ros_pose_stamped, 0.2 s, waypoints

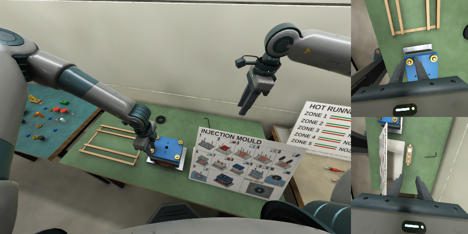R 478 -338 1186, 0 0 -100, 94 -35 0, 44. L 422 88 981, -1 -2 -100, 94 -33 0, 33. Base. Camera 134 -9 1543, 67 -7 -74, -10 -100 0
right_pose: {position: {x: 0.4784, y: -0.3376, z: 1.1858}, orientation: {x: 0.821, y: 0.571, z: -0.001, w: 0.001}}
right_gripper: {position: 0.0440}
left_pose: {position: {x: 0.4218, y: 0.0879, z: 0.9808}, orientation: {x: 0.816, y: 0.578, z: -0.007, w: 0.005}}
left_gripper: {position: 0.0334}
base: {forward: 0.0000, left: 0.0000, turn_left: 0.000}

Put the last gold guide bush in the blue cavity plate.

right_pose: {position: {x: 0.4843, y: -0.3131, z: 1.1536}, orientation: {x: 0.910, y: 0.415, z: 0.002, w: 0.003}}
left_pose: {position: {x: 0.4211, y: 0.0881, z: 0.9801}, orientation: {x: 0.816, y: 0.579, z: -0.007, w: 0.005}}
left_gripper: {position: 0.0383}
